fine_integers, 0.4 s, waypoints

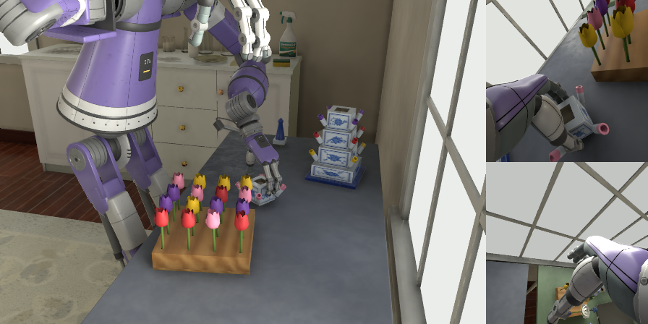R 538 -430 526, 0 0 -100, 97 -26 0, 96, tips 15 -12 123, 21 106 124, 4 106 125, -13 107 122. L 345 84 55, 0 0 -100, -92 39 0, 73, tips 15 -3 125, 24 -91 125, 6 -91 125, -10 -41 66. Base. Camera 836 -944 622, -43 81 -40, 88 47 1
53829,-43012,52621,24876,19115,-5,9600,1494,-1203,12307,2112,10564,12424,394,10633,12533,-1255,10668,12163,34541,8371,5503,-17366,26162,-39,7338,1488,-250,12487,2368,-9056,12549,650,-9121,12535,-976,-4053,6636,0,0,0

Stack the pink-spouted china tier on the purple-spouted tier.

53834,-43013,52619,24877,19116,-5,9600,1492,-1200,12307,2112,10562,12425,393,10631,12533,-1256,10666,12164,34529,8374,5510,-17376,26161,-49,5155,1488,-1250,12487,2366,-7753,12549,648,-7791,12537,-974,-4005,6609,5,-8,0
